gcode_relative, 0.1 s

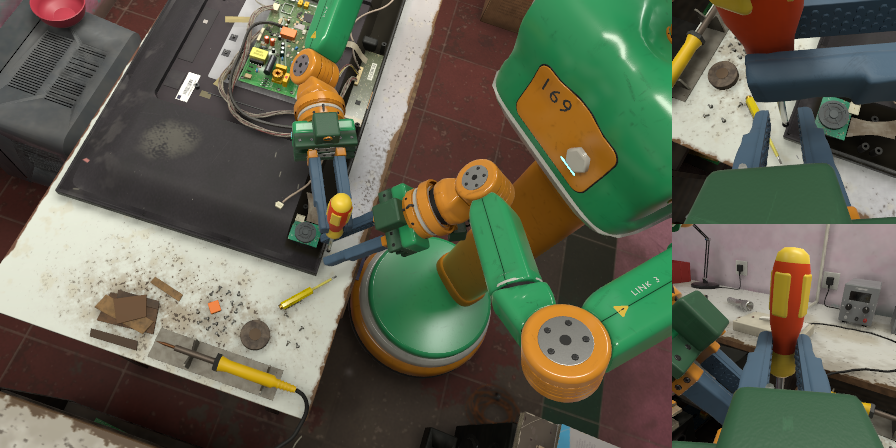R 377 -50 196, 34 94 1, 94 -34 -1, 17. L 374 -44 109, 66 -24 -71, -33 -94 1, 22. Camera 546 141 771, -27 -30 -92, -88 45 11

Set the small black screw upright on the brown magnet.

T1 G91 G1 X0.0 Y0.0 Z0.0 A0.0 B0.0 C0.0 S0.0
T2 G91 G1 X0.0 Y0.0 Z0.0 A0.0 B0.0 C0.0 S18.9
